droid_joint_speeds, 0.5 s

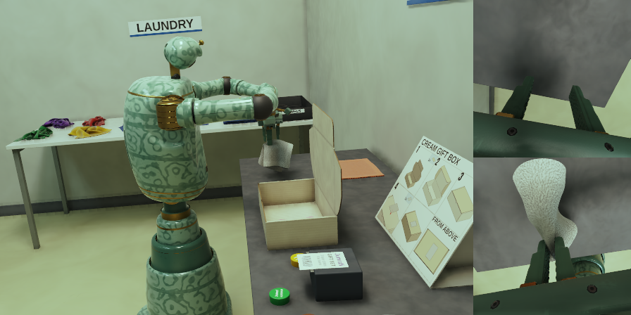R joints 97 7 -89 92 123 -105 119, 427 51 152, 0 7 -100, -1 -100 -7, 9. L joints 97 56 -97 109 119 -101 -6, 455 271 112, -1 0 -100, -100 1 1, 50. Torso joints 337. Base. Camera 269 -1857 638, 1 96 -27, 100 -3 -8

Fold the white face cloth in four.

[-0.18, 0.17, 0.10, 0.16, -0.25, 0.21, -0.11, 0.95, 0.00, 0.00, 0.00, 0.00, 0.00, 0.00, 0.00, 0.54, 0.000, 0.000, 0.000, 0.000]
